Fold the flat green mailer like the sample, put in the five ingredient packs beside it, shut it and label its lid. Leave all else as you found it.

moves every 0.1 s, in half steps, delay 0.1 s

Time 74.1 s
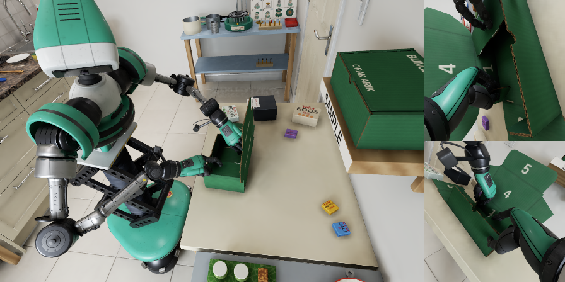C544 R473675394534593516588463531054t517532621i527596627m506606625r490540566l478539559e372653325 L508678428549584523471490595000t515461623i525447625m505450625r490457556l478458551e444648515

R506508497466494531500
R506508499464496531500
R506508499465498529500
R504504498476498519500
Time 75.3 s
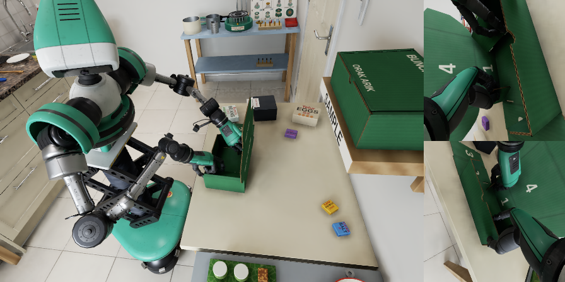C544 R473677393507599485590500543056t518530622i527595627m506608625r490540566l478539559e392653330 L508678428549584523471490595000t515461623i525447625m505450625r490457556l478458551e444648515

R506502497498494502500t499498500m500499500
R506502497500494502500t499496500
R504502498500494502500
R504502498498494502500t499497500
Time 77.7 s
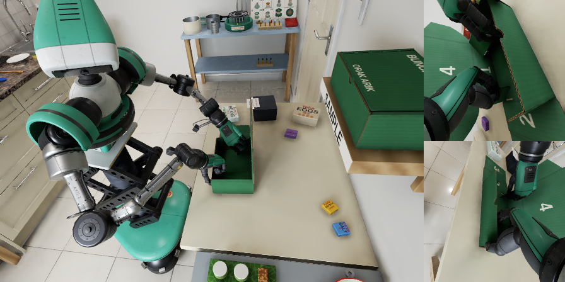C544 R480677388510598483553509585067t516518624i524601625m506600625r490540566l478539559e398647328 L507678427549584523471490595000t515461623i523447625m505450625r490457556l478458551e444648515

R516502500491474505500t499509499i500496501m500498500r500500498l501501498
R516500502489474505500t499509499i500497500m500498500r500500498
R517500504486474504500t498510498m500498500r500501498l500501498
R515502504486474504500t496511498i501498500m500498500
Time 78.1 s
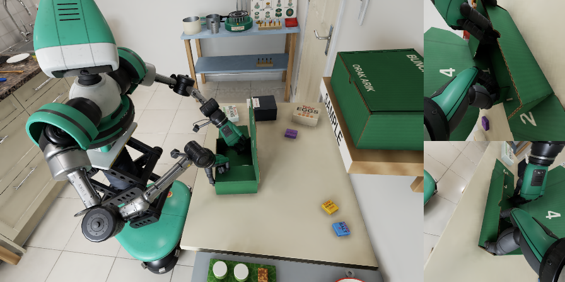C544 R483677388510597478533518592062t521520624i522595626m506600626r490540563l479540557e406644331 L508678428549584524471490595000t515461623i523447625m505451625r490457556l478458551e444648515

R509506505490482503500t495512497i501498500m500497500r500500498l500500498
R504512503494490501500t494513497i501497500m500497500
R502516504496494500500t493515497i502497500m500497500r500500499
R500518502t493516497i502496501m500496500
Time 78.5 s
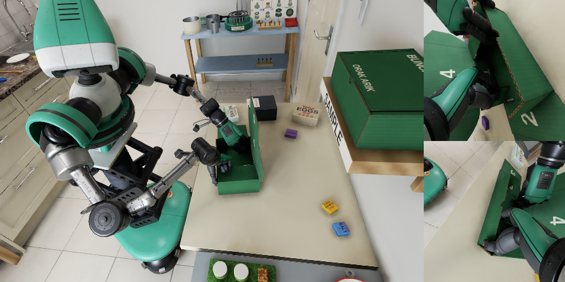C544 R485677387511596474525523594058t524521624i521593626m506596626r490541561l479540555e408644333 L508678428549584524471490595000t515461623i523446625m505451625r490457556l478458551e444648515

R498524502496490500500t493518496m500496500r500501499l500500499
R498528500494486501500t493518496i502495500m500496500
R498528498492480503500t491518496i502494500m500496500
R496532499493476505500t490518496i502494500m500496500r499500499
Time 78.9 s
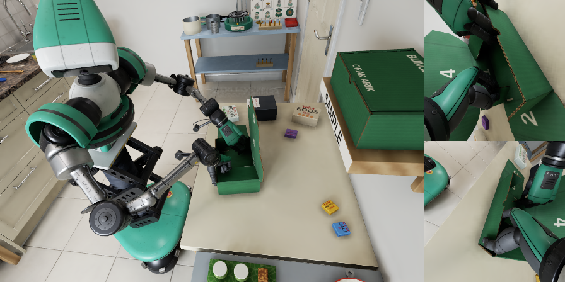C544 R484679387511596473522524595050t527526623i521590627m506592626r490541560l479540555e408644333 L508678428549584524471490595000t515461623i523446625m505451625r490457556l478458551e444648515

R496532500492474503500t491515496i502494500m500495499l500501499 Lt502469484i497516493m500510494
R494534501490472503500t490514496i503493500m500495499
R494532499t489513497i504493500m500495500r500501499 L500510496
Rt488513497i504493500m500495500 Li495515493m501506497
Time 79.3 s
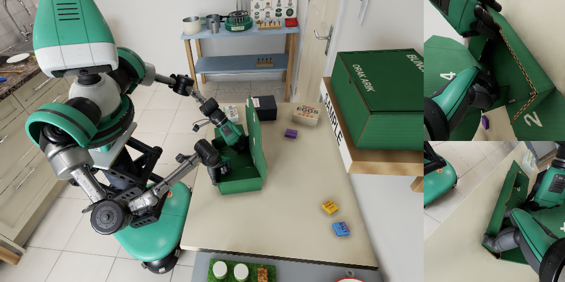C544 R484681387513595472511527596036t530534621i518585626m506586625r490541559l478541554e410643334 L507678428549584524470490595000t517462623i525446625m504454624r490457556l478458551e444648515

Rt488514496i505492499m500495499l501500499
R494530501492484503500t488514496i505492500m500495499r500500499
Rt488514496i504491500m500494499 Lt501469484i497518492m501507496
Rt488514496i504491500
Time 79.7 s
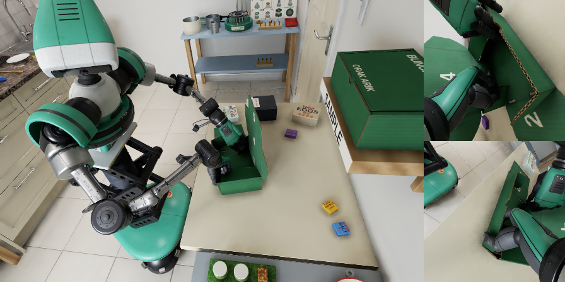C544 R484681387512595473510526596028t531538620i518580625m506581624r490542558l479541553e410644334 L507678428549584524471490595000t516461623i521445626m504453624r490457556l478458551e444648515

Rt488514495i504491499m500495499r500501499 Li499521490
Rt489514495i504490499m500495499l500501499 Lt501471485i501523488m501508495
hold
Rt488510497m501498500r500500498 Li498519491
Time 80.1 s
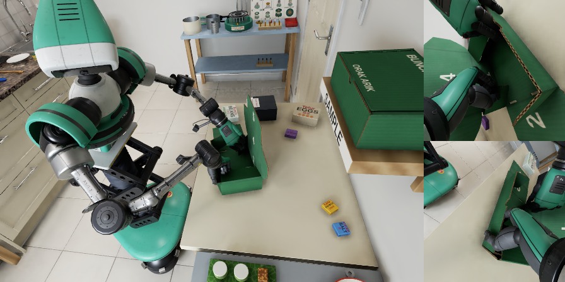C544 R484681387513595473509526596021t531541619i518578625m505575623r490543558l478541552e409644334 L507678428549584524471490595000t517461623i522446625m505453624r490457556l478458551e444648515

Rt488508498i504493499m501500500l500500499 Lt498469484i497517492m500507496
Rt488507499
R496520499490488503500t487505499i505495500m500502500
R498512498494492501500t487504500i505496501m500502501 Lt498470484i498519491
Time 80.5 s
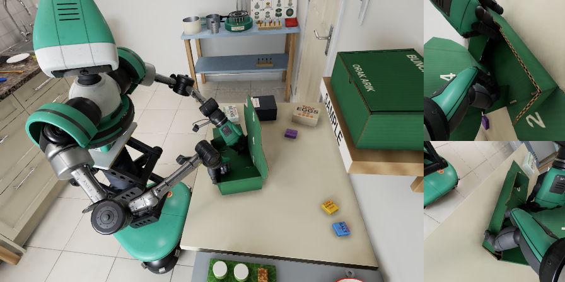C544 R484681387513595473510526596021t531540619i518577624m506575623r490543556l478542551e409644334 L507678428549584524471490595000t517461623i521445625m505453624r490457556l478458551e444648515

R496506500496496500500t487503500i505496501m500503501
R494500503496498500500i504496500
R489498509498500500500t488503500 Lt496468484i496513494m500505497
R480500517498502500500
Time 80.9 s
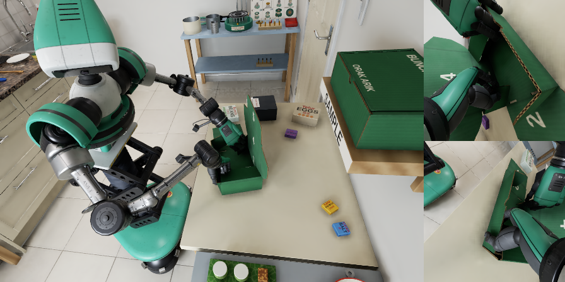C544 R484681387511596473515525596025t527538621i519578625m506578624r490543556l478542551e408644333 L508678428549584524470490595000t518462623i525446625m505454623r490457556l478458551e444648515

R474500521496504500500 Li496515493
R473500524496506502500 Lt496470484i497518491m500506497
R473500526498506502500
R473500526498506502500 Li496513494
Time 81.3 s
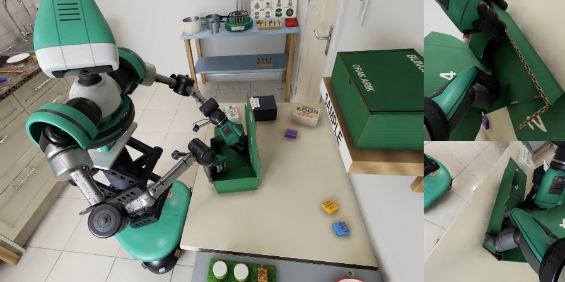C544 R480681390509595472523526594026t527537621i519578625m506578624r490542556l478542551e406645332 L508678428549584524470490595000t518461623i525445625m505454624r490457556l478458551e444648515

R473500528498506502500i503498500 Lt493467483i495509496m500503498
R475500529498506502500 Li494511495
R475500529498506500500e502500502 Li495514494
R478500531498506500500m500501500 Lt494469484i496517492m499505497
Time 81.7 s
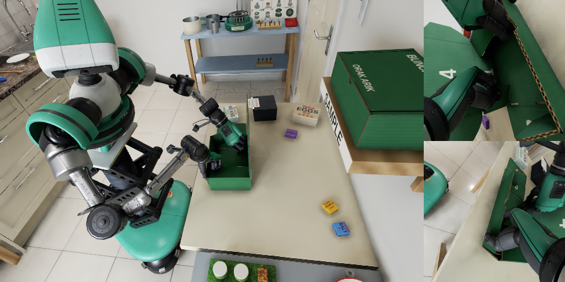C544 R475681394506596471533525591026t527537621i519577625m506578624r490542556l478542551e405647332 L507678428549584524470490595000t518461623i524445625m506454624r490457556l478458551e444648515

R479500529498504502500 Lt494470484i496519491
R480500531498504502500 Li496516493
R483500526498502502500 Lt493467483i495510496m500503498
hold
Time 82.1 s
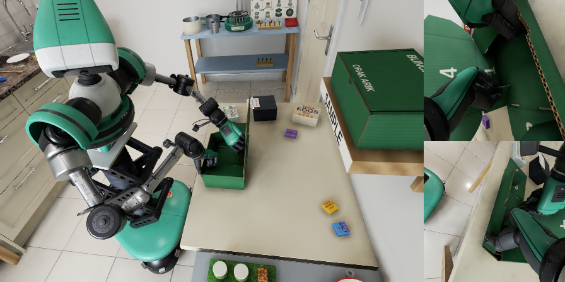C544 R470681399503596471543525587027t527536622i519577625m506579624r490542556l478542551e404648333 L507678428549584524470490595000t518463623i527447625m505454623r490457556l478458551e444648515

Li495512494
Lt494468484i495515493m500504498
hold
R499498508498496500500t490501500i501501500m500502500r500500501l500500501 Lt494469484i495517493
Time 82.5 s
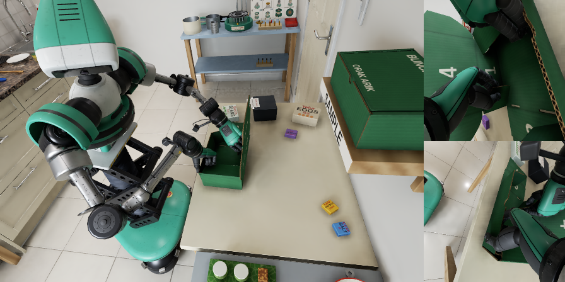C544 R469681400502596471544525586027t527536622i519577625m506579624r490542556l478542551e404648333 L508678428549584524470490595000t517462623i525445625m506453624r490457556l478458551e444648515

R501498508498504500500t491481505i502511502m501512502r500500503l501498502
R503498508498510502500t489463504i504520501m501522501r500498508l500499504 Li497519491m500506497
R503498508498514502500t491460501i502522500m500523500l500498505 L498512500t496471485i498522489
R504498503498516500500t492467496i503516498m500514499r500499504
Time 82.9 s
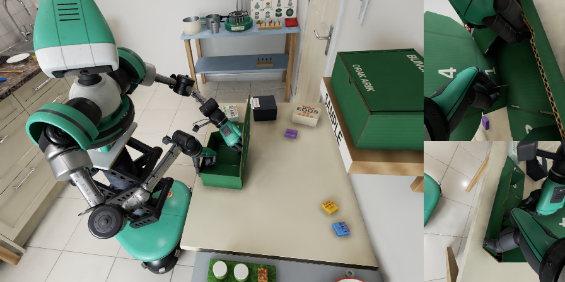C544 R469681401500596471550526583069t520510627i522593627m506596626r490541561l478540554e405649334 L507678428549584524471490595000t515461623i520445625m507452625r490457556l478458551e444648515

R504500501500518500500t495475492i502511497r500500504l500500502 Li498520490m498508496
R504502500500518500500t498492498i502504499r500500504l501500502 Li496517492m498507496
R504502500500520500500t500501500r500500504 Lt496469484i496514494
R504500500500520500500t501505502i500501500r500500503l501500502 L500512500i498517491
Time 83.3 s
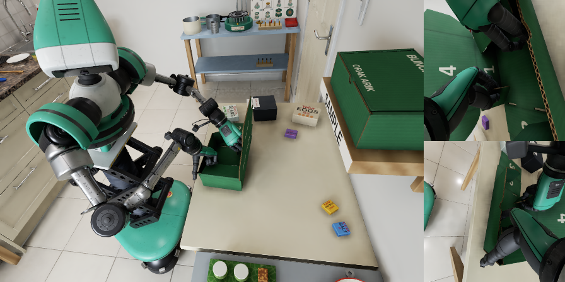C544 R470680402496596471560526576096t514483621i524604625m506605625r490540566l478539557e405649335 L507678428549584523471491595000t514461623i522447625m505452625r490457556l478458551e444648515

R504500500500520500500 Lt498471485i500521489m500509495
R502500502500520500500l500500501 Li499519490
R504496501502518500500r499500500 Lt498470485i498518492
R504486501502514500500r499500499
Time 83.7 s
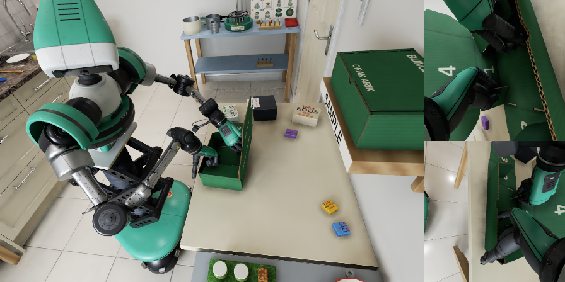C544 R470680402492596472572525565096t515488623i524604625m506605625r490540569l479539559e406651336 L507678428549584523471491595000t513461623i521447625m505451625r490457556l478458551e444648515

R502470504500508500500
R503456508500504500500r500500498
R503450508502502500500
R503448508509504493500r501500498
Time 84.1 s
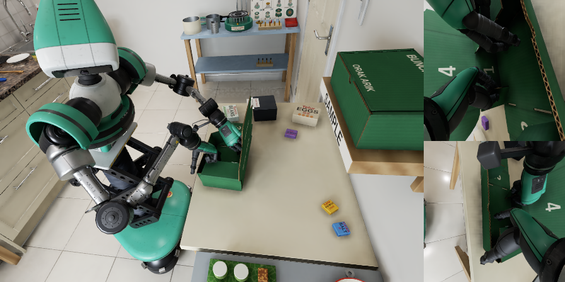C544 R470674403491596473575525561096t515488623i524604625m506605625r489540568l479539559e408650338 L507678428549584523471491595000t513461623i521447625m505451625r490457556l478458551e444648515

R503444506518510482500
R500446500529518472500
R498448498536522465500
R495464493540522463500
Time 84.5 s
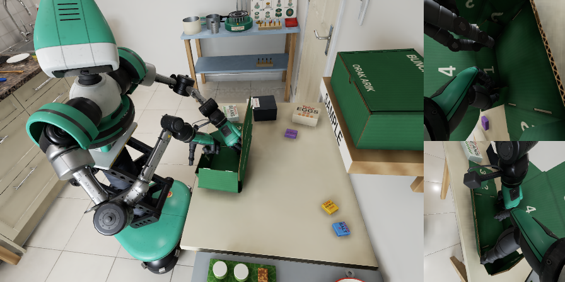C544 R471661405504599489583503555096t515488623i524604625m506605625r490540566l479539559e402650333 L507678428549584523471491595000t513461623i521447625m505451625r490457556l478458551e444648515

R494482487540522463500
R491502479539524461500
R491516475541524461500
R491522475540522463500
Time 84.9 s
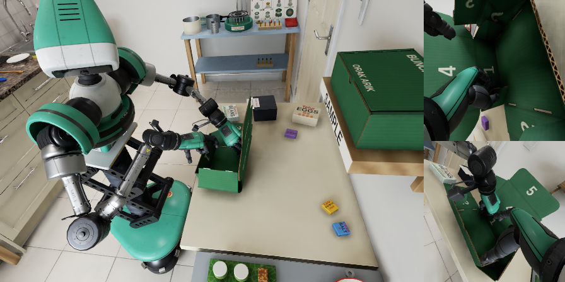C544 R471657403529595511587469538096t515488623i524604625m506606625r490540566l479539559e385654328 L507678428549584523471491595000t513461623i521447625m505451625r490457556l478458551e444648515

R491520477536518465500
R492518483527514472500 Lt499470485i498518491m500509495
R497514488516508484500
R501510494509504491500
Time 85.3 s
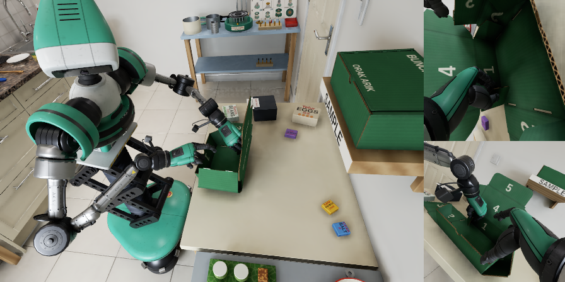C544 R469660398554580528580441514096t515488623i524604625m506606625r490540566l479539559e360657328 L507678428549584523471491595000t513461623i521447625m506451625r490457556l478458551e444648515

Lm498510494
hold
hold
Lt499470485m501508495
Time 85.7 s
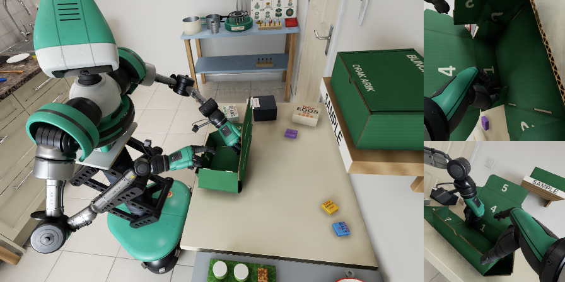C544 R469661397558576530577437511096t515488623i524604625m506606625r490540566l479539559e356658331 L507678428549584523471491595000t513461623i521447625m504451625r490457556l478458551e444648515

Re507490489
Re516472470
R500502500e525458457 Lm498511494
Re527452456
